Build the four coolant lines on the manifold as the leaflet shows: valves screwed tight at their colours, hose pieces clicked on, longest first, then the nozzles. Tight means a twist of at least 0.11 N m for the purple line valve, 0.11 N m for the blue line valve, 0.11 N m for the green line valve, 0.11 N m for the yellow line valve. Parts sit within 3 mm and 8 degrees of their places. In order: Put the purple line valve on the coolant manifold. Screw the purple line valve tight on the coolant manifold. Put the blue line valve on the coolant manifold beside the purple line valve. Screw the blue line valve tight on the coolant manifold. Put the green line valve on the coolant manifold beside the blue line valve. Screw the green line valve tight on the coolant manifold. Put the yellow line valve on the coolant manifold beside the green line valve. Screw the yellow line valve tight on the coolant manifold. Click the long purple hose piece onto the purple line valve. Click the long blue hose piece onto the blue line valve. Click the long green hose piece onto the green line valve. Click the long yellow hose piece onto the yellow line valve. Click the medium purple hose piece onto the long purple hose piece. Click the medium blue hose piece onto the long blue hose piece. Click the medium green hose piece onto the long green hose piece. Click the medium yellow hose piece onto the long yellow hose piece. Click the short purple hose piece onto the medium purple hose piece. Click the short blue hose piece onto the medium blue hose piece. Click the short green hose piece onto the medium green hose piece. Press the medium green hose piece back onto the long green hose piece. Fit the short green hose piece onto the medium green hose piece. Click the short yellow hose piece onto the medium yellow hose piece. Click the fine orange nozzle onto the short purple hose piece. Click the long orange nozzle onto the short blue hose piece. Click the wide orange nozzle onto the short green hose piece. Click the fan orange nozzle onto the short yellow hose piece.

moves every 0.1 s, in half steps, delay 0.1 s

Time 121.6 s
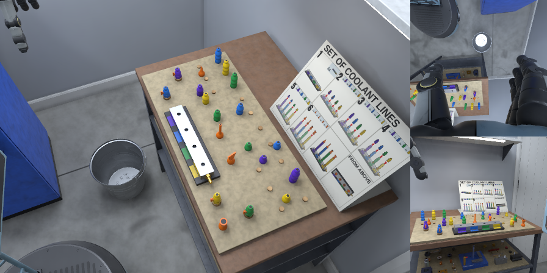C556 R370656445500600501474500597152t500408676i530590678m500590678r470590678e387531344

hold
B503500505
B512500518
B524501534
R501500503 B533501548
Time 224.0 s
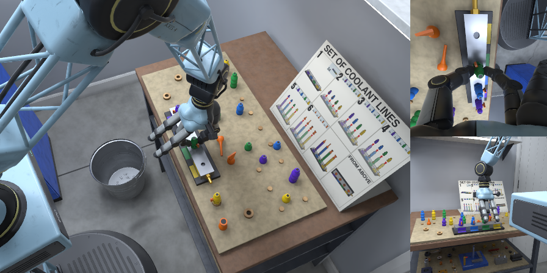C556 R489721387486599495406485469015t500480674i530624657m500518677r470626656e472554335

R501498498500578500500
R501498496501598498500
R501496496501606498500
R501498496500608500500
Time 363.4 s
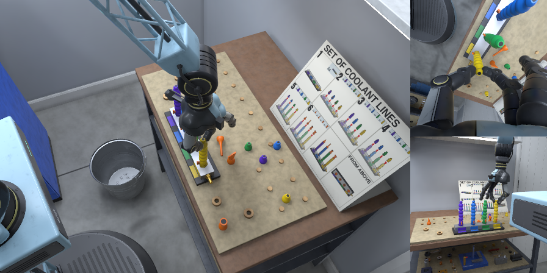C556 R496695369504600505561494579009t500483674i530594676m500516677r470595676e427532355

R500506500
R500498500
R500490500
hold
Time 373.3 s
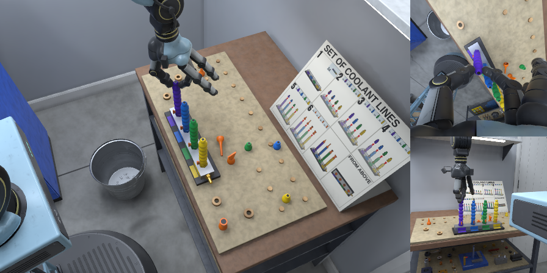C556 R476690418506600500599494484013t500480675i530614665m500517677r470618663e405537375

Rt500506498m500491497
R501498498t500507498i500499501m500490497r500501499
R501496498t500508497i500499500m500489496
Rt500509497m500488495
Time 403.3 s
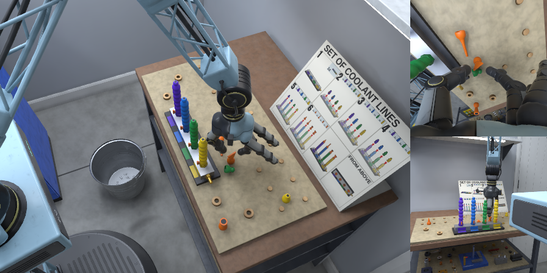C556 R518720377506600499599494484031t500471676i530624657m500526678r470624657e449555373

R498524499
R500538500
R500546500
R500540500
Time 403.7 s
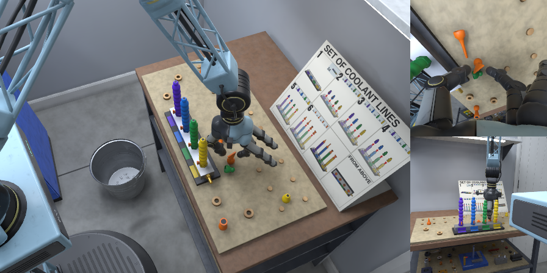C556 R518725377505600499599494484031t500471676i530624657m500526678r470624657e451558374

R500528500
R500514500
hold
hold
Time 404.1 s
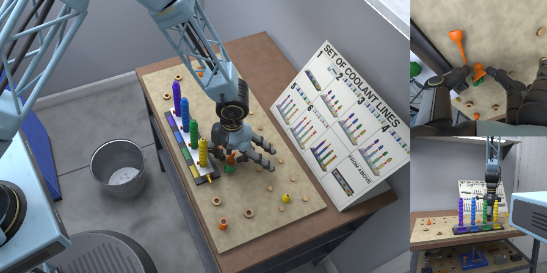C556 R518732377505600499599494484031t500471676i530624657m500526678r470624657e456562375

hold
Rt500502500m500499500
Rt500505500m500496500
hold
Rt500505500m500496500
Rt500505500m500496500
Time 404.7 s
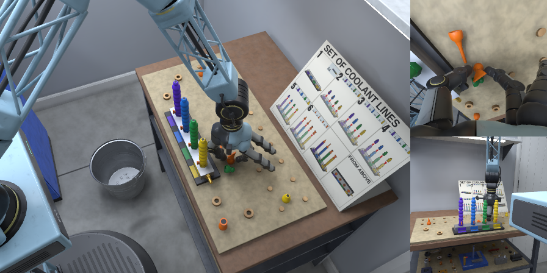C556 R518732377506600499599494484024t500475676i530624657m500523678r470624657e456562375

Rt500505500m500496500
Rt500505500m500496500
Rt500505500m500496500
Rt500505498i500499501m500493497r500499501
Rt500504498i500497503m500493497r500497503
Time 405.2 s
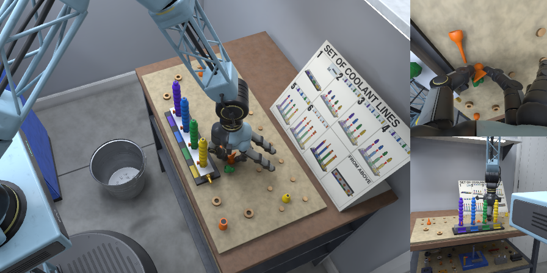C556 R518732377506600499599494484016t500480676i530624657m500520678r470624657e456562375

R500498500t500506498i500495504m500492497r500495504
R500488500i500495504r500495504
R499476502i500496503m500493498r500496503
R496462509
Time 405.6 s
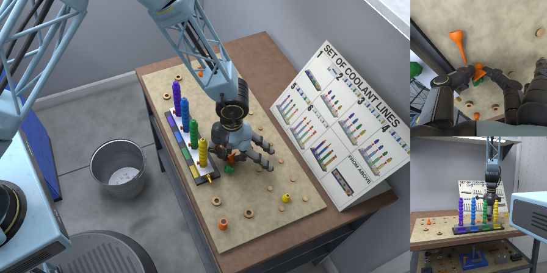C556 R518731377506600499599494484011t500482675i530619661m500517677r470620661e455561375

R491454526i500498502m500493498r500498502
R485458558t500505498i500497502m500491497r500497502
R477470585t500506498i500497502m500490497r500497502
R471482600t500507497i500497502m500489496r500497502
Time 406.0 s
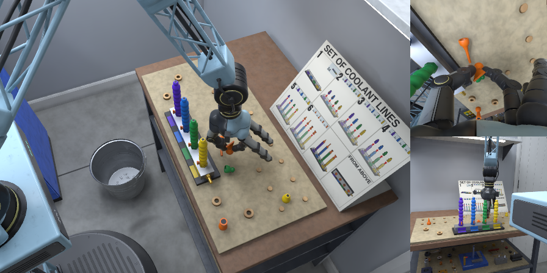C556 R516722384506600500598494484010t500483675i530617663m500516677r470617663e447556377

R470494597e451516553
R475510588t500509497i500498502m500488496r500498502e465524551
R479522572t500510496i500498502m500486495r500498502e479530542
R487532548e495530531
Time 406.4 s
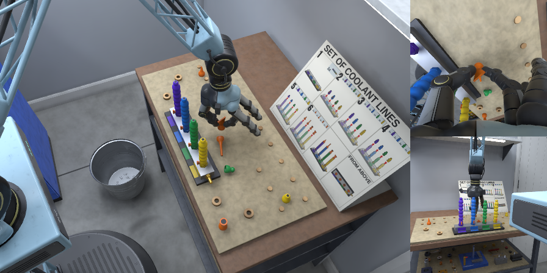C556 R510720405506600499598494484009t500483675i530614665m500516677r470614665e437559388

R493534527t500511496i500498501m500484494r500497502e507526520
R498530513t500512495m500483493r500498501e512518511
R499520504t500513495i500498501m500482492r500498501e510512503
R500510500i500497502m500480492r500498501e506506499
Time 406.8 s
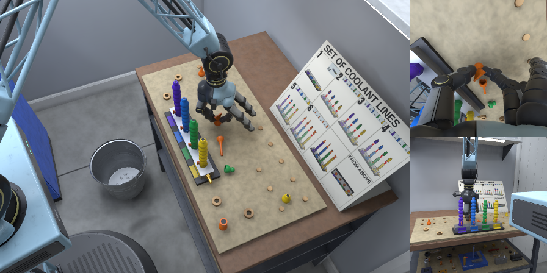C556 R508727412506600499599494484008t500484675i530612667m500516677r470611668e437565393

R500502497t500514494m500479491r500498501e503500500
Ri500497502m500478491r500498502e501498498
Rt500515494m500477490r500498501
R501500498502500501500t500516493i500498501m500476489r500497502
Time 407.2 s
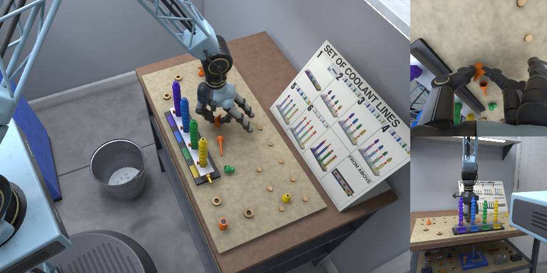C556 R508728412506600499599494484008t500484675i530609669m500515677r470609669e437566393

R501502498503500502500
R501504498504500505500t500517492i500497501m500474488r500498501
R500506500
R500506500t500519491i500498501m500473486r500498501
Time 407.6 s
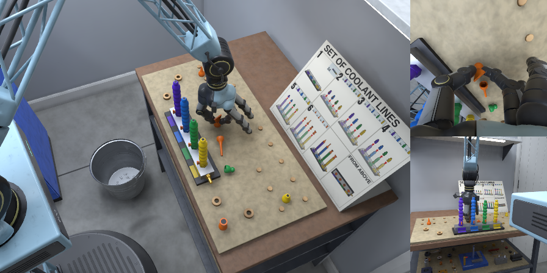C556 R508729412504600501599496484008t500484675i530606670m500515677r470606671e440566392

R500504500i500498501m500472486r500498501
R500502500t500520491i500498502m500471485r500498501
Rt500521490i500498502m500470484r500497501
Ri500498502m500469484r500497501
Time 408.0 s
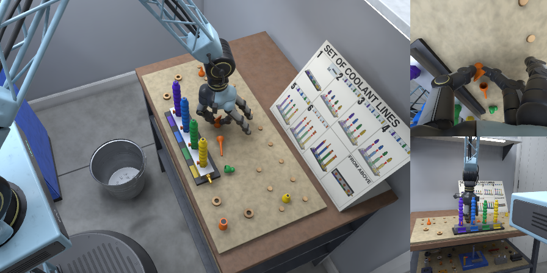C556 R508730412503600501599497484007t500484675i530604672m500515677r470604672e441566392

Rt500522490i500497501m500468483r500498501
R500504500t500523489m500467482r500498501
R500508500i500498501m500466481
Rt500524488i500498501m500465480r500498501
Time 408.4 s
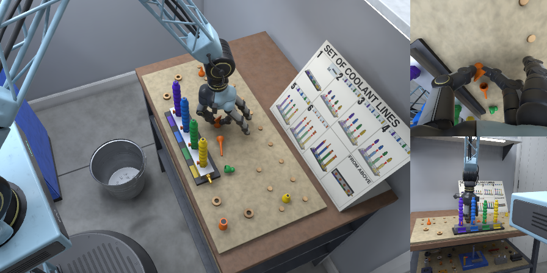C556 R508730412503600501599497484007t500484675i530600674m500515677r470601673e441567392

Rm500464480r500498502
Rt500525487i500497501m500463479r500497502
Rm500462478
Rt500520491m500470485
Rt500507497i500501500m500489496r500501500
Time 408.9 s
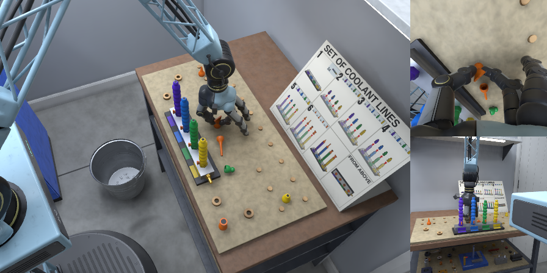C556 R508731412503600501599497484007t500485675i530597675m500515677r470598675e441567392

Rt500499500m500500501r500502499
Rm500501500
hold
Rt500500499m500501500
Rt500497500m500502500
Rt500492500i500509495m500507500r500508495
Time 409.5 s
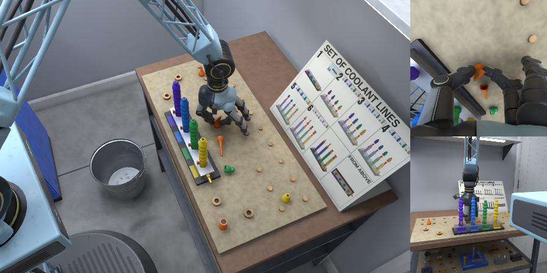C556 R508731412503600501599497484011t500482675i530598675m500517677r470599674e441567392

Rt500486500i500516490m500513500r500516490
Ri500518489m500512500r500516490
R500500500t500492500i500516489m500506500r500513491
Rt500497501i500511492r500510492
